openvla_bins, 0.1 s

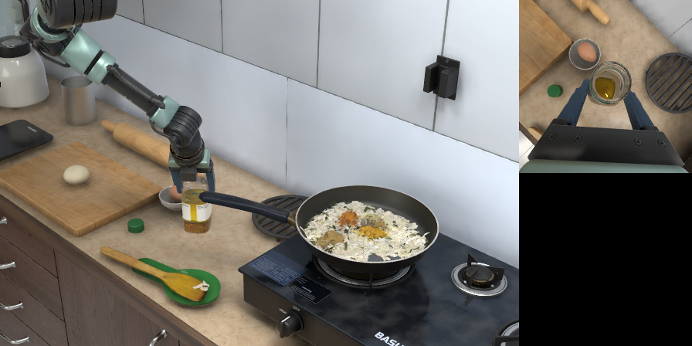R -139 33 1756, 4 51 86, 100 3 -6, 59. Camera 994, 0 -87 -49

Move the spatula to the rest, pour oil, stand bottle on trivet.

128 125 126 128 128 128 156
